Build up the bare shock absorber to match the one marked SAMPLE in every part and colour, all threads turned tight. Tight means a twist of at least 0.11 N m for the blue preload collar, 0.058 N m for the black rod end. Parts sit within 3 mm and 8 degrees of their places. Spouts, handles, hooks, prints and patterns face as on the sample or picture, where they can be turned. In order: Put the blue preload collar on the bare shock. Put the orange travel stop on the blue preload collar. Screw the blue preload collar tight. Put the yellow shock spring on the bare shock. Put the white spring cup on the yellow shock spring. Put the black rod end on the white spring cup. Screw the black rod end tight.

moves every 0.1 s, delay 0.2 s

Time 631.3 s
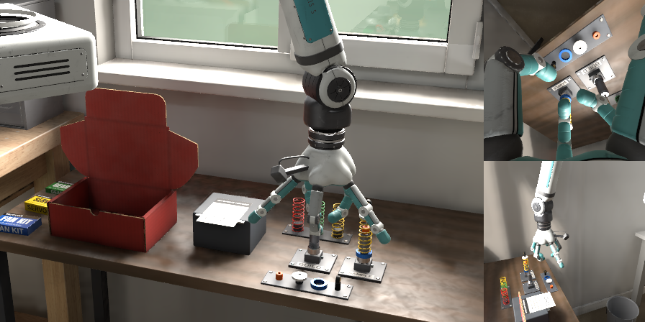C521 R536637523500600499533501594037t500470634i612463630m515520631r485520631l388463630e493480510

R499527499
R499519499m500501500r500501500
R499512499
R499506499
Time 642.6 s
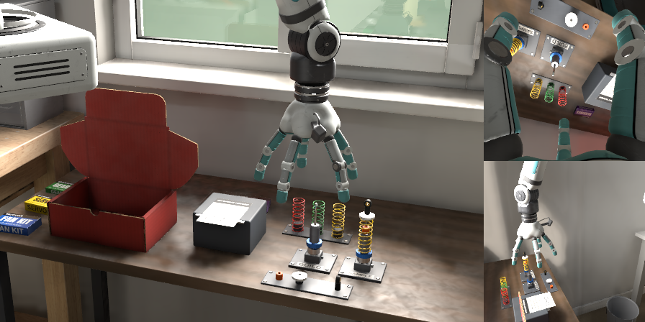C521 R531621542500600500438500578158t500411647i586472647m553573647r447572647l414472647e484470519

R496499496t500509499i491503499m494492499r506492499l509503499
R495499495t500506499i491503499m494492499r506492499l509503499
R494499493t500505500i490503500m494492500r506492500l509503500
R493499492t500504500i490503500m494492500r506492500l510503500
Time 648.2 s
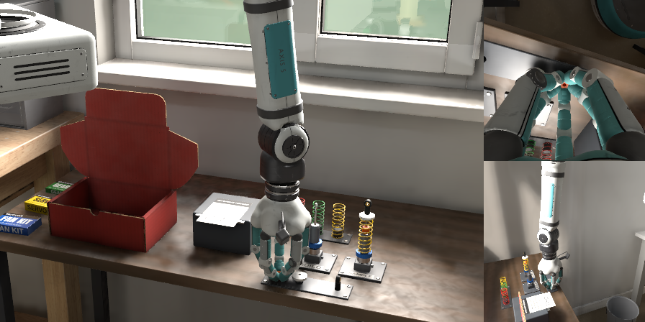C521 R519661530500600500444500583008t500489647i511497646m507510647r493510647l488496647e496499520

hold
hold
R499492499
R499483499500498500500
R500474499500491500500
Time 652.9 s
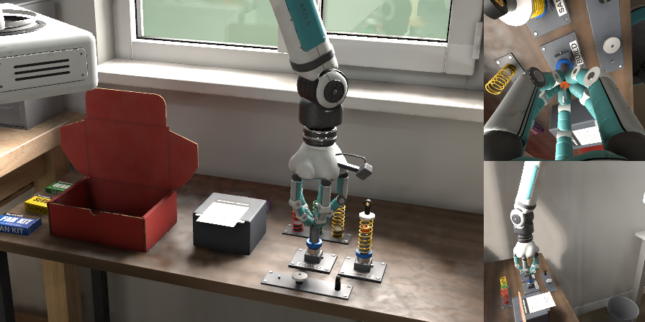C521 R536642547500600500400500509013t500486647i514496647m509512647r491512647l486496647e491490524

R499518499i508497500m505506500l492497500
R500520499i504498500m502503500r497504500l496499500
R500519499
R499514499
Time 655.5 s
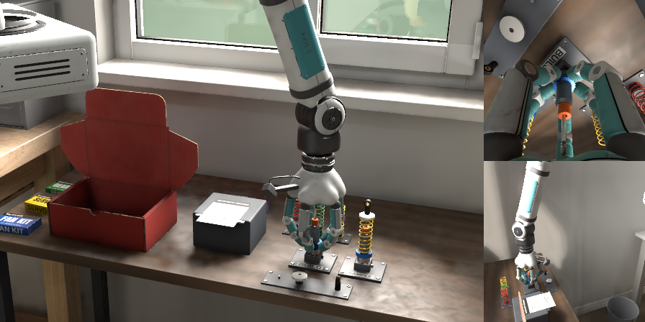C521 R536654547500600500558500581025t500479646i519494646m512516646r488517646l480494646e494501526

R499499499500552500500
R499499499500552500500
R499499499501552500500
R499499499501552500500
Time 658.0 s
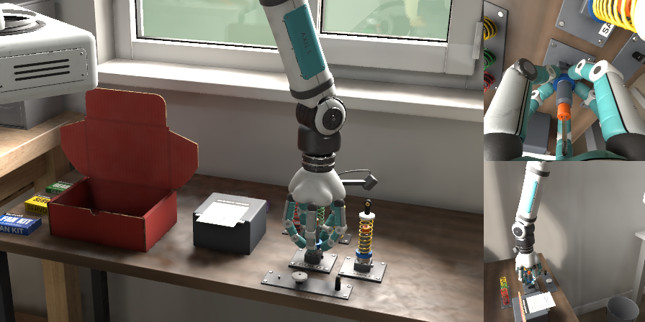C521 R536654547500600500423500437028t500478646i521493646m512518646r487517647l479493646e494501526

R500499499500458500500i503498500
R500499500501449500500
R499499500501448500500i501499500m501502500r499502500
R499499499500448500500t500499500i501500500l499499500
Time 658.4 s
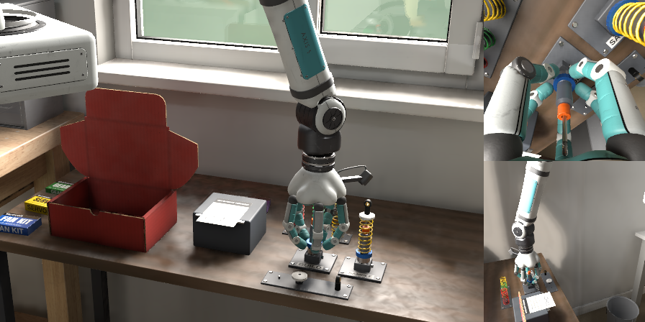C521 R536654547500600499448500415032t500475646i523492646m514519646r486519646l477492646e494501526

R500499499500447500500
R500499499500447500500m501501500r500501500
R499499499500448500500l499500500
R499499499500448500500
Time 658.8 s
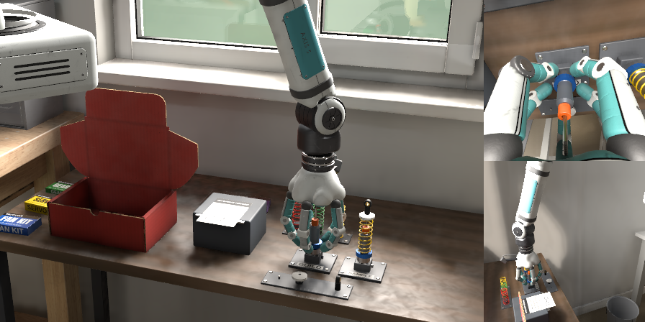C521 R536654547500600500525500403035t500474646i525492647m515521646r485520646l476492646e494501526

R500499499500447500500
R500499499500447500500
R499499499500448500500
R499499499500448500500
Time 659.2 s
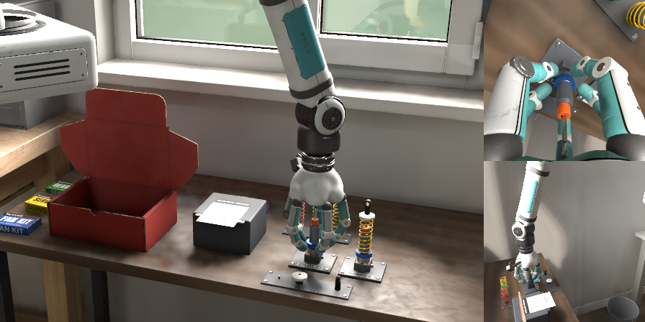C521 R536654547500600500586500450036t500474646i525492647m516521646r485521647l475492646e494501526

R500499499500448500500
R500499499500447500500
R499499499500447501500
R499499500500448500500
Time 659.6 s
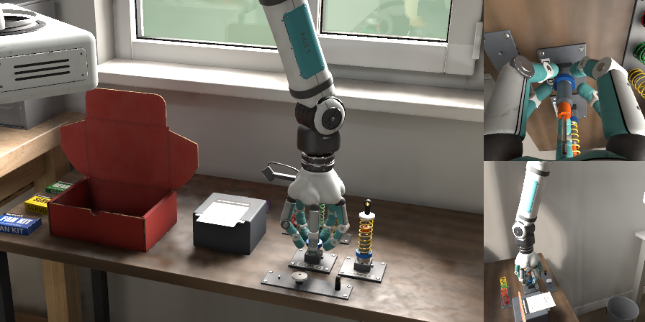C521 R536654547500600500597500526036t500474646i525492647m516521646r485521647l475492646e494501526

R500499500500448500500
R500499499500447500500
R499499499500447500500
R499499499500448500500
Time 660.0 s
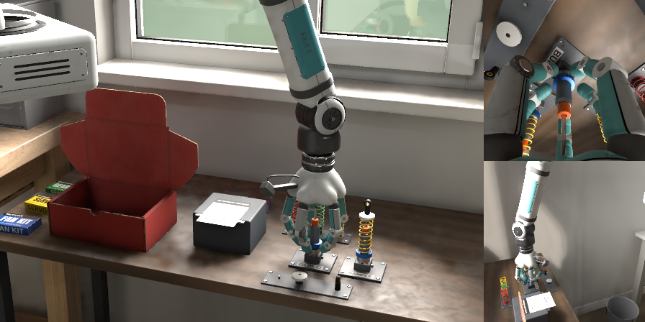C521 R536654547500600500540500592036t500474646i525492647m516521646r485521647l475492646e494501526

R500499499500448500500
R500500499500448500500
R499500499500447500500
R499499500500447500500
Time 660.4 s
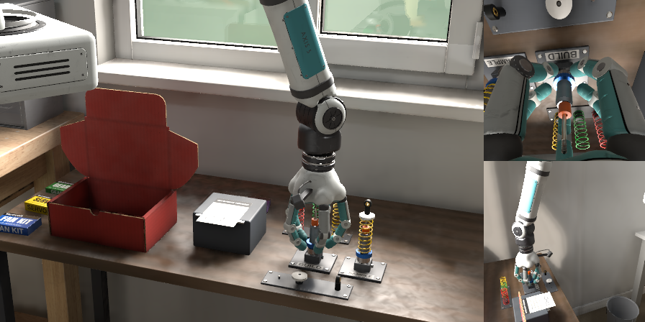C521 R536654547500600500472500596036t500474646i525492647m516521646r485521647l475492646e494501526

R500498500500451500500
R500499499500470500500
R499499499500490500500
R499499499
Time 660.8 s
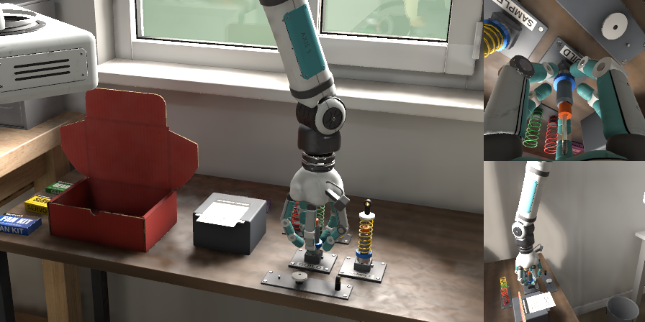C521 R536654547500600500410500544036t500474646i525492647m516521646r485521647l475492646e494501526

hold
Rt500501500i499501500m500499500r501499500l501500500
Rt500505500i495502500m498497500r503496500l504501500
Rm495494500
Rt500505500i495502500m497497500r503496500l504502500
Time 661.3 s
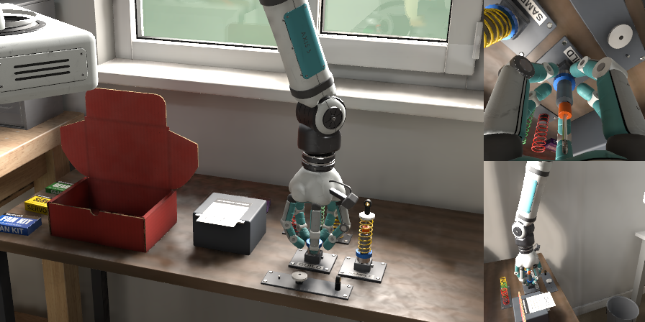C521 R536654547500600500409500541035t500474646i524492647m516521646r485520647l475492646e494501526

R500499499501505500500i495502500m497496500r503496500l504502500
R500499499501523500500t500499500i500500499m501500500r500499500l504502500
R499500499500542500500t500501500i497501499m499499500r501498499l501500500
R499500499500551500500t500505498i493502496m496495497r504494496l505501497
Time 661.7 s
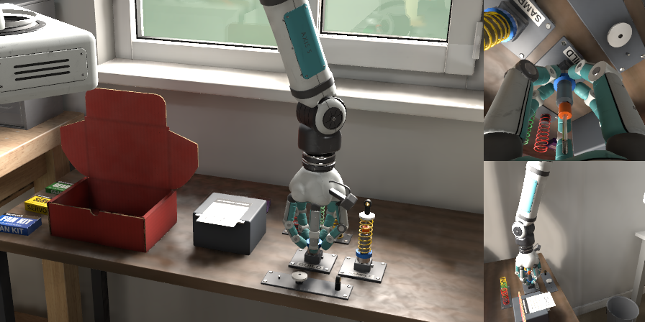C521 R536654547500600500412500548027t500478647i521493648m513518647r488517648l479494647e494501526

R499500499500552500500t500509496i488504494m493491494r507490494l510502494
R500499499500553500500t500510495i486505493m492490493r508488493l513503493
R500499499500553500500i487505494
R500499499500552500500m493491495l512503494
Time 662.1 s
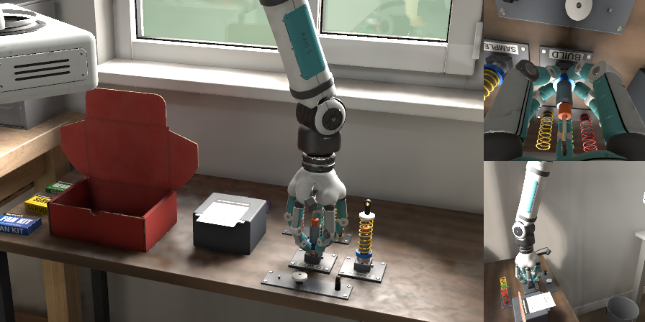C521 R536654547500600500468500595025t500479647i519493646m512516646r489517646l480494646e494501525

R500499499500552500500r507489494
R500499499500553500500
R499499499500553500500
R499499499500553500500
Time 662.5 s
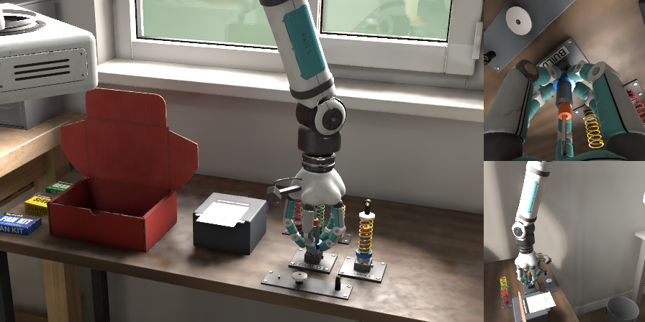C521 R536654547500600500546500589025t500479646i519493647m512516646r489517646l480495646e494501526

R500499499500553500500
R500499499500553500500
R499499499500552500500
R499499499500552500500
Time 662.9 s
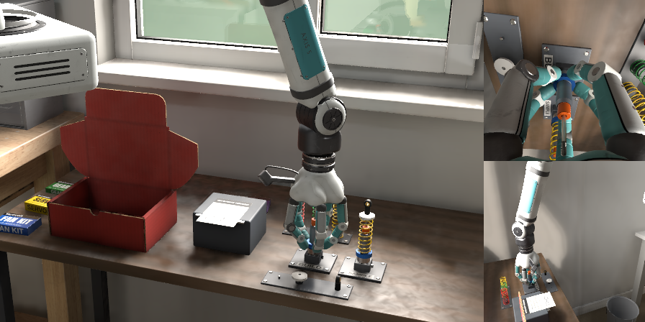C521 R536654547500600500596500529025t500479646i519494647m512516646r489517647l480495646e494501526

R499499499500553500500
R499499499500553500500
R499499499500553500500i487505493r506488493l512502494
R499499499500552500500
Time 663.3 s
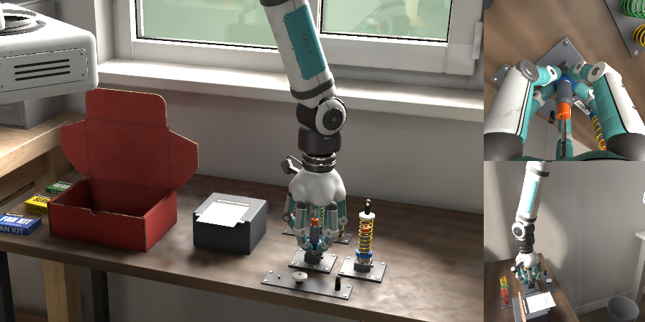C521 R536654547500600500588500452025t500479646i519494647m512516646r489517647l480495646e494501526

R499499499500552500500
R499499499500553500500
R499499499500553500500
R499499499500553499500
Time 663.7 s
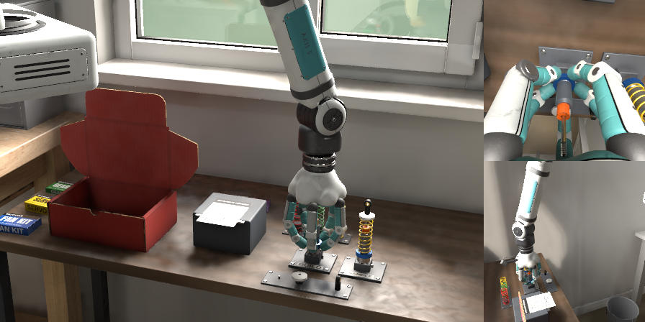C521 R536654547500600500528500404025t500479646i519494647m512516646r488516646l480494646e494501525

R499499500500553500500
R499499500500552500500
R500499500500549500500
R500499500500531500500
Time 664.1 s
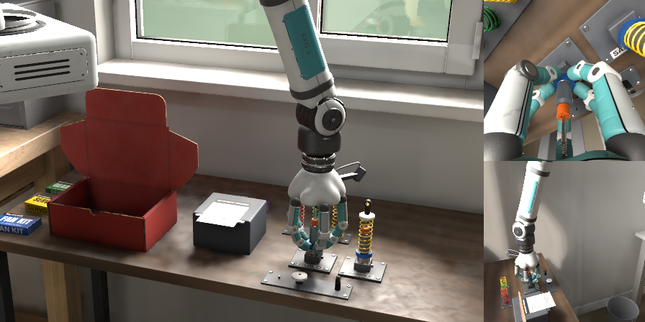C521 R536654547500600500450500413025t500479646i519494647m512516646r488516646l480494646e494501525

hold
hold
hold
Rt500505498i493502497m497495498r503494497l506501498
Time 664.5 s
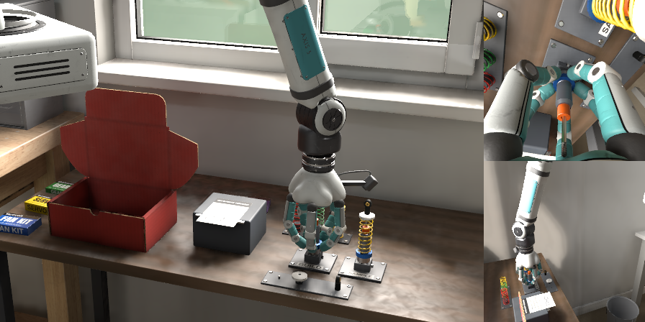C521 R536654547500600500422500437025t500479646i519494647m512516646r488516646l480494646e494501526

Rt500499500i499500500m500499500r500499500l501500500
R499499499500499500500i501500500m500501500r500501500l499500500
Rt500499500
R499500500500499500500i501500499m500501499r500500499l499500499
R499500499500495500500t500499499m501501499r499501499
R500499499500477500500t500496500i504498500m503503500r497503500l496499500
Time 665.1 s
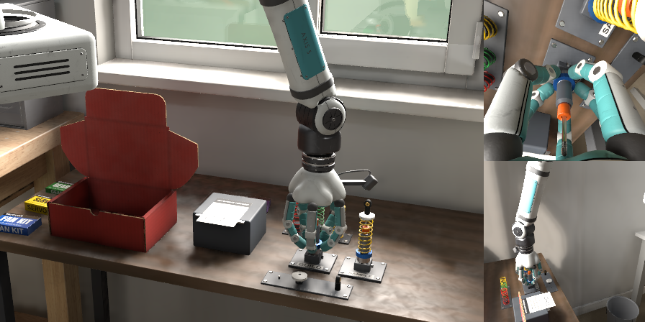C521 R536654547500600500423500436028t500478647i521493647m513518647r488518647l479494647e494501526

R500499499500458500500i504498500l497499500
R499499499500450500500
R499499499500448500500l499499500
R500499500501447500500
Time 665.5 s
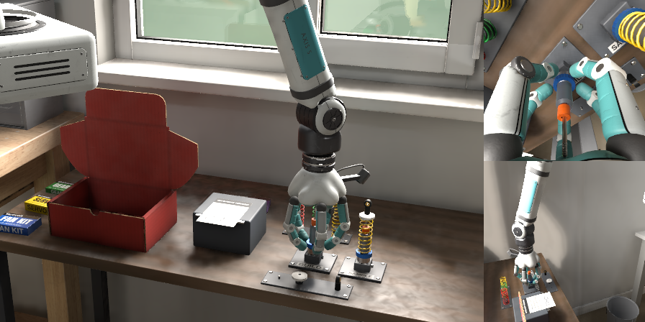C521 R536654547500600500457500410035t500474647i524492647m515520647r485521647l476493646e494501526

R500499499501447500500
R499499499500448500500
R499499499500448500500
R499499499500447500500
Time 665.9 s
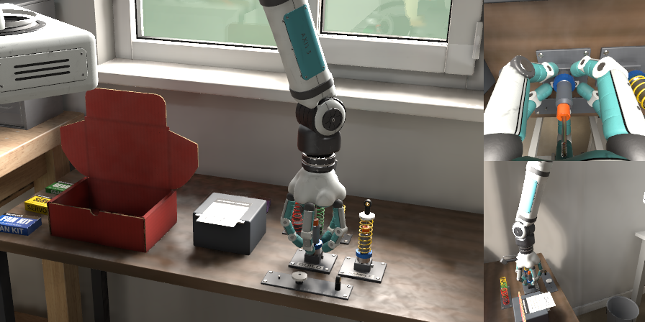C521 R536654547500600500534500406036t500474647i525492647m516521647r485521647l475493646e494501526

R500499499500447500500
R500499499500448500500
R499499499500448500500
R499499499500448500500
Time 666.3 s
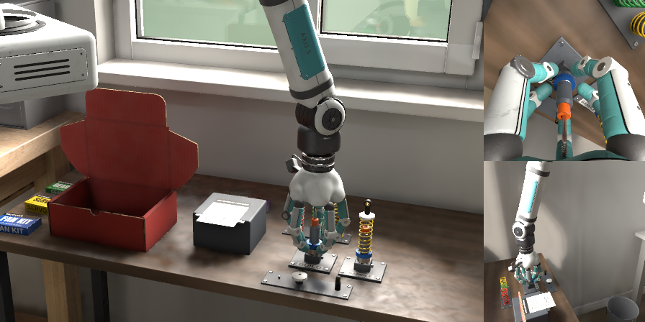C521 R536654547500600500591500459036t500474647i525492647m516521647r485521647l475493646e494501526

R500499500500447500500
R500499499500447500500
R499499499500448500500
R499499499500448500500
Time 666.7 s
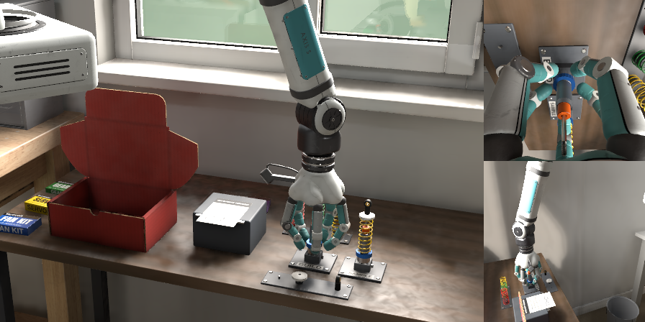C521 R536654547500600500593500536036t500474647i525492647m516521647r485521647l475493646e494501526

R500499500500447500500
R500500499500447500500
R499500499500448500500
R499499499500448500500
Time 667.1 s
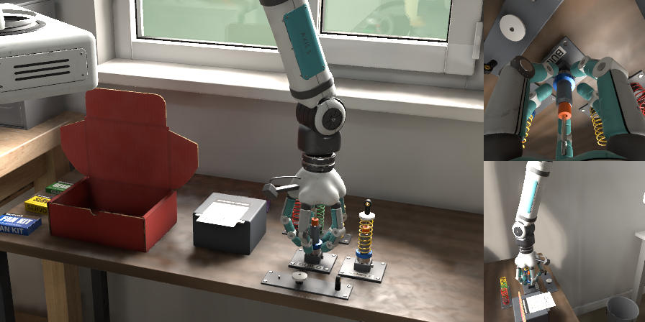C521 R536654547500600500540500592036t500474647i525492647m516521647r485521647l475493646e494501526

R500498499500447500500
R500499499500447500500
R500499499500448500500
R499499500500448500500
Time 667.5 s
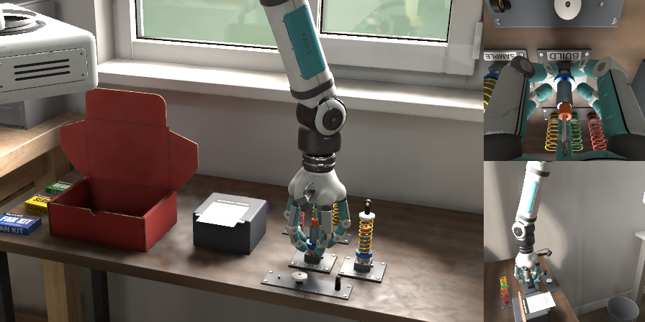C521 R536654547500600500453500588036t500474647i525492647m516521647r485521647l475493646e494501525

R499499500500451500500
R499499499500470500500
R500499499500489500500
hold
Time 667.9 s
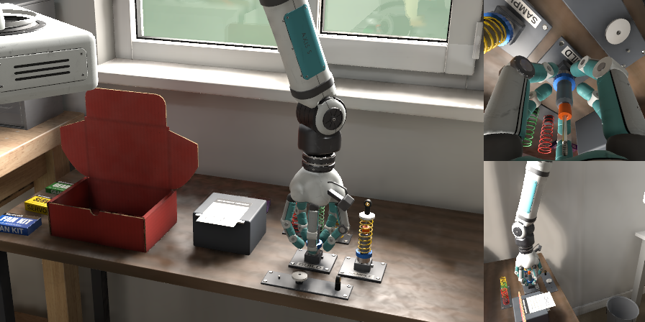C521 R536654547500600500410500544036t500474647i525492647m516521647r485521647l475493646e494501526

hold
R499499499501501499500t500502500i498501500m499499500r501498500l501500501
Rt500506500i495502500m497496500r503496500l504501501
R499499499500501500500r503496500
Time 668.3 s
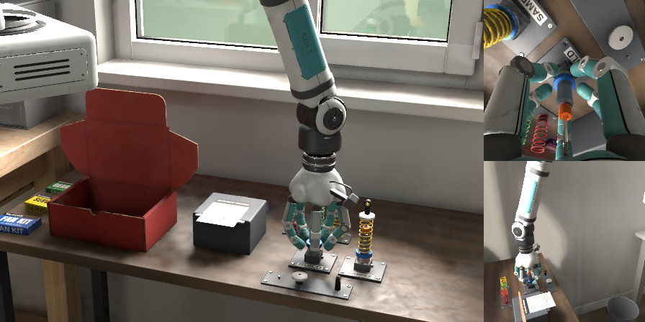C521 R536654547500600500408500540036t500474647i525492647m516521647r485521647l475492646e494501526

R499500499500505500500t500506500i495502500m497496500r503495500l506501500
R499500499500523500500t500501500i495502500m497496500r503496500l506502500
R499500499500542500500t500503498i497501498m498498498r502497498l503501498
R499500499500551500500t500506497i493502496m495494496r505494496l507502496
